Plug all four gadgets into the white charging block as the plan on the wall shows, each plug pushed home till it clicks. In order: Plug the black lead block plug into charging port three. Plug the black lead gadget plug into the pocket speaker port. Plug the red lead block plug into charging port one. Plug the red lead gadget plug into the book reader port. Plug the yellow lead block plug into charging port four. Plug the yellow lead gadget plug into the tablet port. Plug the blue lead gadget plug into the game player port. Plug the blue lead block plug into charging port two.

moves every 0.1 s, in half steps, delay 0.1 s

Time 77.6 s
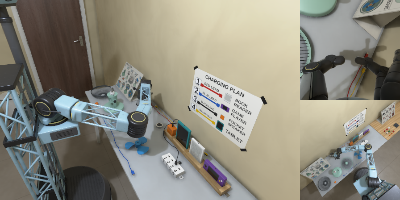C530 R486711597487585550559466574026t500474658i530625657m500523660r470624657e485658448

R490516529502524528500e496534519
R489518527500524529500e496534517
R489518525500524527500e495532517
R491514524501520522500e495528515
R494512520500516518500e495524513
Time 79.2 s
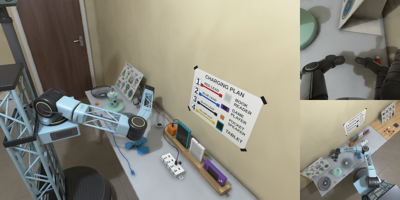C530 R482725609473579556586493551026t500474658i530625657m500523660r470624657e483671456

R500530498e504488499
R497524497e499502496
R488512492
R477502489
R465498481
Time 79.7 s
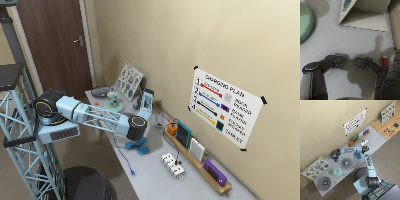C530 R480730607473578556586493551026t500474658i530625657m500523660r470625657e483670455

R454500475e496504470
R447500470e493508467
R445500471e493506469
R445500471e495500468
R449498472e496498472
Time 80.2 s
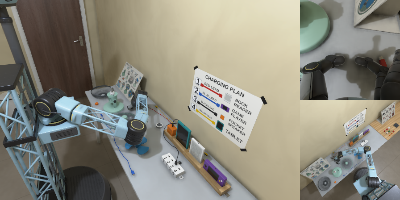C530 R466730600474578556586492551026t500474658i530625657m500523660r470625657e482670446

R470482484e501488484
R497466497e504482499
R532460506500492500500e506484509
R563464507502484498500e508484517
R588472508503478495500e507490525
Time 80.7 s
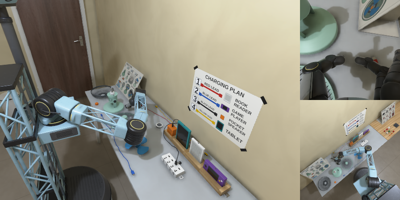C530 R469722598471578555583491555026t500474658i530625657m500523660r470625657e482666445

R597480506503474495500e507496533
R589486506503476497500e506498536
R573488505503482497500e505498532
R554492503503488495500e505494523
R535496503502492498500e504496518
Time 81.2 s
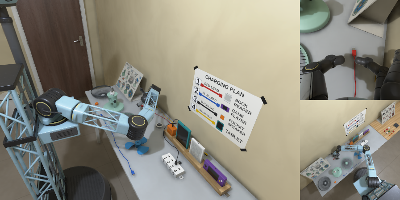C530 R490718600463578551570487570026t500474658i530625656m500523660r470625657e484666453

R519496502500496498500e502496510
hold
hold
hold
hold
R493518516500496500500
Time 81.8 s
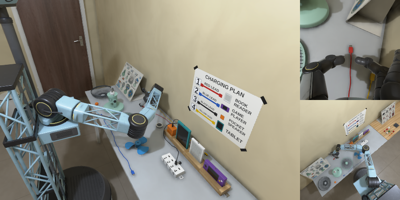C530 R492718600463578550569486571026t500474658i530625656m500523660r470625657e484665455

R485538534500492500500
R481550543500492500500e496528548
R484548538500492500500e493530542
R488542523
R496530511
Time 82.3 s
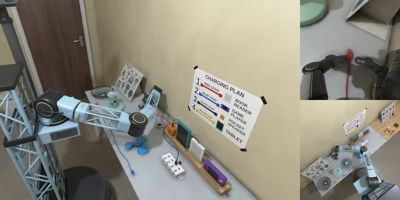C530 R489728609459578548564487576026t500474658i530625656m500523660r470625657e483671466

R500516500
hold
hold
hold
Rt500503501m500496499
Rt500505501m500494500
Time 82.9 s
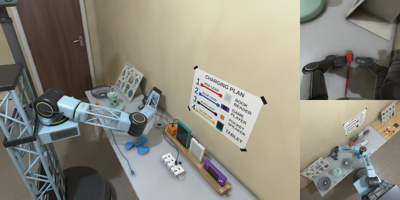C530 R488730609460578548564487576024t500475657i530625656m500523660r470625657e483671466

hold
R500506500502498500500m500495500
Rt500502501m500495500
Rt500502501m500495500
Rt500503501m500495500
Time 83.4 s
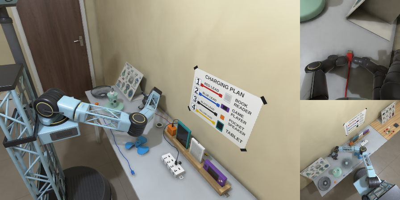C530 R488730609459578548563486576011t500480657i530625656m500515661r470625657e483671466

Rt500499500i500499501m500498498
Rt500501499i500496504m500496497r500496504
Rt500502498i500493506m500493495r500493506
Rt500503499i500493506r500493506
Rt500504499i500492506m500492496r500492506
Ri500492506m500493497r500492506
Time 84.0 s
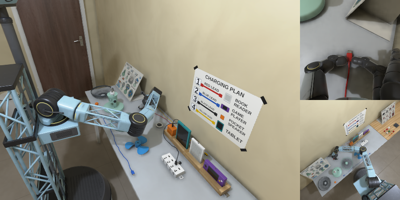C530 R488731609459578548563486576011t500480656i530618663m500514659r470618662e483671466

Ri500492506r500492506
Ri500492505r500492505
Ri500492505r500492505
Ri500493504r500492505
Ri500493504r500492505
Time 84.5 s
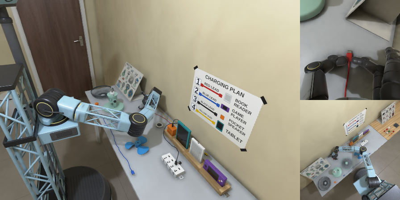C530 R488730609460578548563485576011t500480657i530606671m500514660r470614666e483671465

hold
R498502498t500508496i500498501m500487493r500492505
R498498498t500514493m500478487r500492505
R500492500t500516491i500499500m500475484r500492505
R500486500t500518490i500498501m500474483r500492505
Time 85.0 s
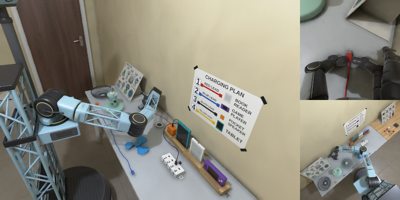C530 R488730609460578549563485576010t500480657i530600674m500513660r470610668e483671465

R500480498i500497501m500473483r500492505e502492502
R500476498t500517490i500496502m500475484r500492505e502492500
R500472500t500513493i500495502m500479488r500491504e502490500
R500470500t500510494i500494503m500485491r500491504e504486499
R498472500t500509495i500496502m500487493e504486499
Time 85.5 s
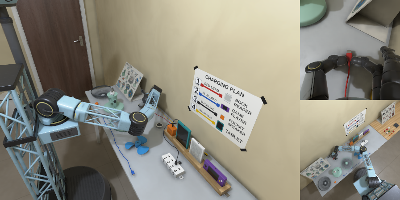C530 R488724609459578548563486576009t500481658i530595676m500513661r470597675e484668465

R500478500i500499500e504486499
R500486500r500499500e502492500
Re500498500
hold
Ri500502499r500502500
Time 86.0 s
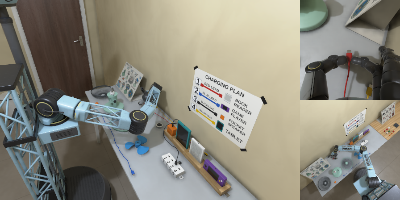C530 R488720609459578548563486576009t500481658i530593677m500513661r470593677e484666465

hold
R498484500
R497458503e506478501
R497430503e508466500
R495408503e511452502
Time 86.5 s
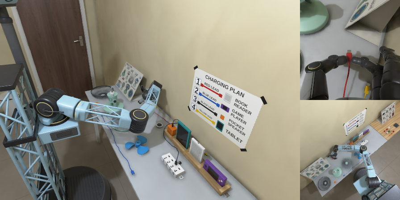C530 R488712609460578548563486576009t500481658i530594676m500513661r470595677e485662465

R493394506e511442504
R491392506e509440506
R491392508e508442509
R491394508t500510494m500486492e506444511
R491396508t500509495m500487493e505444513
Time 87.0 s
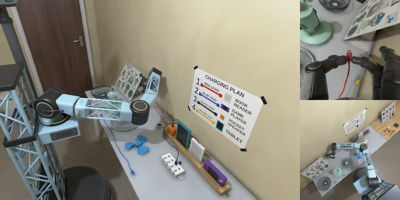C530 R486683611460578548563486576009t500481658i530594676m500513661r470595677e488646466

R491398508500498500500t500511494m500484491e502446518
R491400508t500509495m500487493e502446518
R491402508500496500500e500448518
R488404509t500510494m500486492e499450523
R488400513500496500500t500512493m500483490e497444523
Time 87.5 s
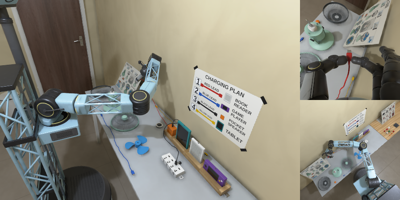C530 R483655613459578547562486577009t500481658i530594676m500513661r470595677e488631471

R488406511t500511493i500499501m500484490r500499500e496446528
R490410510500496502500t500509495m500487493e494448530
R488410513500496502500e493450532
R486410513500496500500e492452528
R486414513500496500500i500501499e490454531
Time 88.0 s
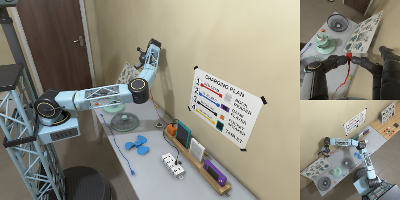C530 R480630616457578546559486579009t500481658i530594677m500513661r470593677e486616479

R486416513500494500500r500501500e487450534
R486416513500494500500e485450536
R486414513500496500500e484448538
R486420513500496500500e483454534
R488428511500496500500e484462530
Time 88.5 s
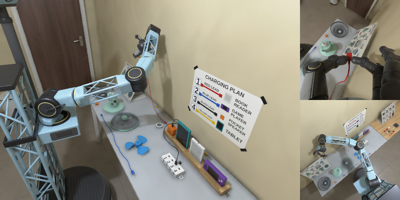C530 R476608620455578544556486582009t500481658i530595676m500513661r470595677e482603488

R490442510500496500500
R495460507
R497476505500498500500
hold
hold
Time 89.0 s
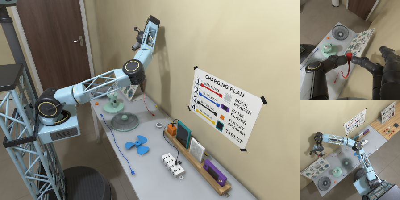C530 R475598621454578542554486583009t500481658i530595676m500513661r470595677e479597493

hold
hold
hold
hold
hold
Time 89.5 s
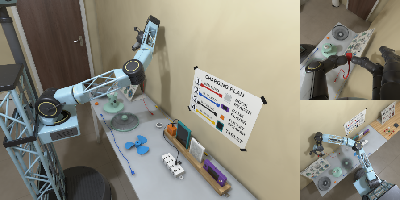C530 R475598621454578543554486583009t500481658i530595676m500513661r470595677e479597493

hold
hold
hold
hold
hold
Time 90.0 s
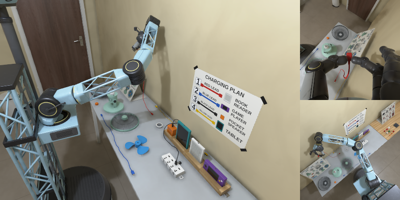C530 R475598621454578543554486583009t500481658i530595676m500513661r470595677e479597493

Re496484491
Re490464482
R498498498e485450479
Rt500509494e486454481
Rt500510493m500486492e484452483
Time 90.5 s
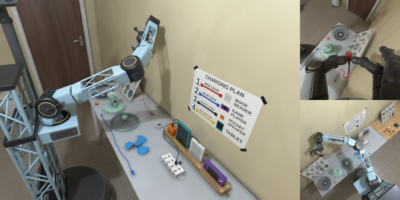C530 R474598621454578542554486583009t500481658i530595676m500513661r470595677e477588490

Rt500509494m500487493e480448484
Rt500510494m500486493e479452486
Re479454490
Rt500509494m500487493e478454490
Re476454493
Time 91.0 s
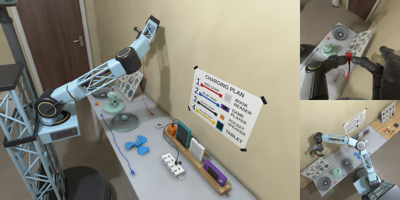C530 R475598621454578542554486583009t500481658i530595676m500513661r470595677e471575487

Re474456495
Re473456498
Re471456500
Re470456502
Re470458504
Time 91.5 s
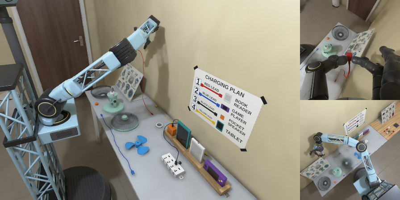C530 R475598621454578543554486583009t500481658i530595676m500513662r470595677e464564486

Re471462506
R498500500e469462509
Re469464509
Re470466511
Re468466513
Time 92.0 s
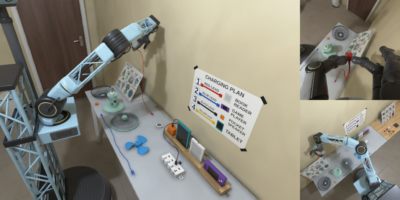C530 R475598621454578543554486583009t500481658i530595676m500513662r470595677e456554488

Re466468515
Re466470515
Re469472517
R500500500e469474519
Re469476519
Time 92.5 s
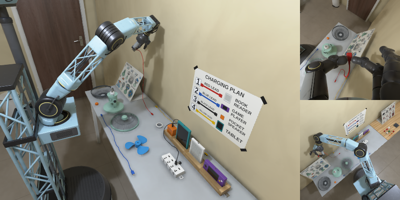C530 R475598621454578543554486583009t500481658i530595676m500513662r470595677e447546492

R494500489500496500500e471476508
R482500465500490498500
R471502439500484498500
R463502420498478498500t500510494m500485491
R459502411498476500500t500511493m500482489
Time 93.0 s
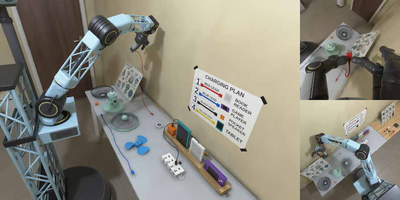C530 R469598610451579538544485589009t500481658i530595676m500513661r470595677e441539487

R460502408498474500500t500513492m500480487
R466504405498474500500t500515491m500477485
R476506405498476502500t500516490m500475483
R484506403498476502500t500518489m500473481
R495508399498476502500
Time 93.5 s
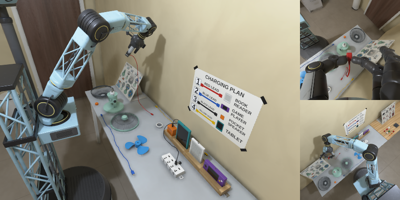C530 R461600584444578526524485596009t500481658i530595676m500514661r470595677e434532472

R505510399498478502500
R516516401498482500500
R526520402498484500500e505504458
R533526405496486501500
R544536409498490500500
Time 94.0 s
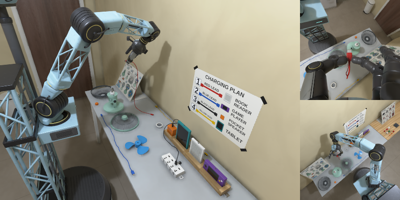C530 R466605557440578517509485599009t500482658i530595676m500514661r470595677e432531460

R549544412498492502500
R554548415
R559554420
R558560424498498498500
R554564427
